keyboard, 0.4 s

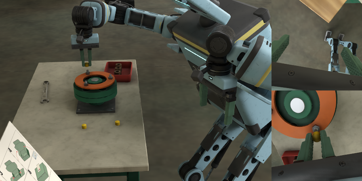R -218 649 1596, 0 100 1, -99 0 -14, 17. L 216 567 1020, 0 100 0, -43 0 90, 110. Base. Camera 817, -1 44 90, 100 2 0

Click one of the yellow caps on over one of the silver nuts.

R> d2 f7 s1 x17
